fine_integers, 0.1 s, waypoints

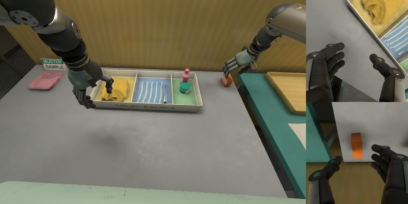R 721 -415 101, 23 3 -97, -9 100 1, 67, tips 0 -43 146, 23 40 147, 0 41 147, -23 41 147. L 425 216 206, 9 0 -100, 66 -75 6, 58, tips 0 39 145, 23 -36 147, 0 -37 147, -23 -36 147. Base. Head 3 52. Camera 130 4 561, 61 3 -79, 5 -100 0
72051,-41544,10084,-1224,29024,349,6670,0,-4304,14560,2303,4040,14704,0,4135,14680,-2303,4052,14686,42546,21609,20569,29058,10952,1371,5764,0,3860,14496,2303,-3596,14670,0,-3674,14697,-2303,-3624,14676,0,0,0,513,9070

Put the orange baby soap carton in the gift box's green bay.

72251,-41534,9684,-1218,29054,344,6237,0,-4004,14560,2303,3740,14704,0,3835,14680,-2303,3752,14686,42561,21631,20520,29048,10951,1358,5724,0,3856,14501,2303,-3609,14673,0,-3693,14692,-2303,-3634,14668,-10,-84,-7,612,9047
